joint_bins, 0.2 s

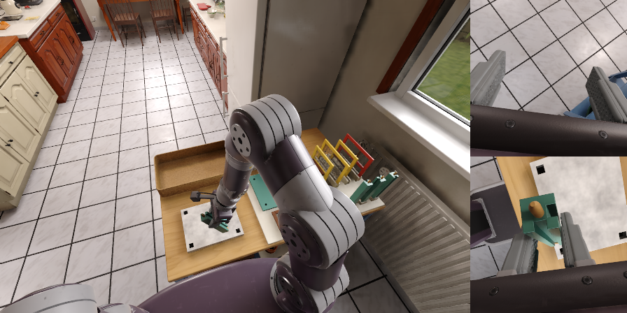R joints -17 15 32 122 87 18 27, 329 -36 992, 7 34 -94, 99 -10 4, 29. L joints 103 -7 54 136 125 44 -3, 132 438 1031, 47 49 -73, 72 -69 0, 94. Torso joints 803. Base. Camera 15 -22 1676, 63 -19 -75, -29 -96 0

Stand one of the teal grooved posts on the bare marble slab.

125 125 146 113 147 151 111 27 128 128 128 128 128 128 128 255 128 128 128 128
